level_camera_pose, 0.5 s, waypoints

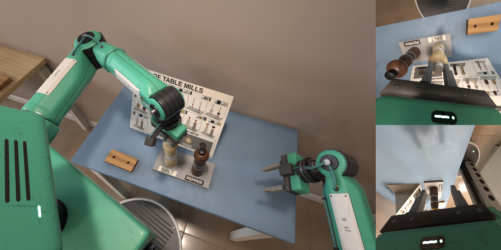R 292 624 193, -50 86 7, -15 0 -99, 60. L -39 599 316, 0 100 -1, -78 0 62, 25. Base. Camera 806, 4 84 54, 100 -4 0
R573656298450586507485500401060 L490650329500600499422500562025 B500500500

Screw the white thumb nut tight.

R573656298450587507485500401060 L490647329501600499422501562054
